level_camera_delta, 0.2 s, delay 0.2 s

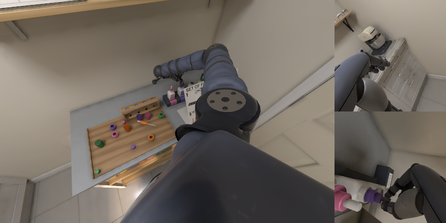R 109 537 642, 77 63 -12, 13 3 99, 0, tips 15 35 125, 16 56 127, 6 44 68, -10 41 61, -22 40 55. L -553 317 -188, -33 94 10, 90 34 -26, 96, tips 15 12 123, 21 -106 124, 4 -106 125, -13 -107 122, -28 -104 102. Base. Head -54 55. Camera 703, 0 82 57, 100 0 0

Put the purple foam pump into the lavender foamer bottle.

R500515500500500500500t501508498i501493498m500500500r500500500l500499501 L500500500 B500500500 E500500
